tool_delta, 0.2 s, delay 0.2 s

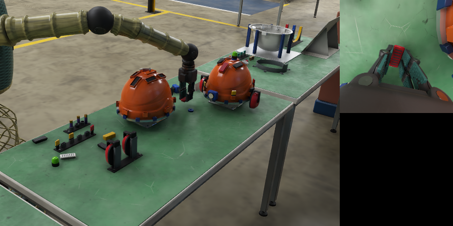R 128 822 1922, 1 100 1, 82 0 -57, 25. Base. Camera 875, 2 43 90, 100 -5 0

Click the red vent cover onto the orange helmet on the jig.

R456512404500507500475 B500500500
